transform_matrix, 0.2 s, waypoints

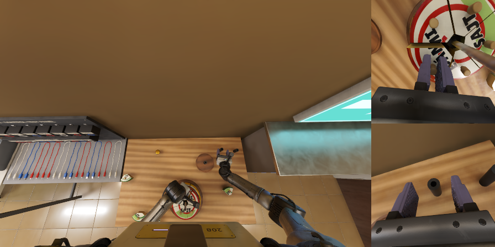R 352 -276 942, 86 -12 -50, -13 -99 0, 58. L 94 7 1057, -20 -23 -95, -75 67 0, 12. Base. Head 0 69. Camera 216 0 1878, 36 0 -93, 0 -100 0
right matrix: 0.494 -0.135 0.859 0.352 -0.069 -0.991 -0.116 -0.276 0.867 -0.002 -0.499 0.942; gripper: 0.058
left matrix: -0.635 -0.745 -0.203 0.094 -0.709 0.667 -0.229 0.007 0.306 -0.002 -0.952 1.057; gripper: 0.012
base: 0.000 0.000 0.000
head: -0.001 1.200

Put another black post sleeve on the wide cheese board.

right matrix: 0.496 -0.135 0.857 0.368 -0.070 -0.991 -0.116 -0.278 0.865 -0.002 -0.501 0.925; gripper: 0.042
left matrix: -0.635 -0.745 -0.203 0.089 -0.709 0.667 -0.230 0.006 0.307 -0.002 -0.952 1.049; gripper: 0.000
head: -0.003 1.200
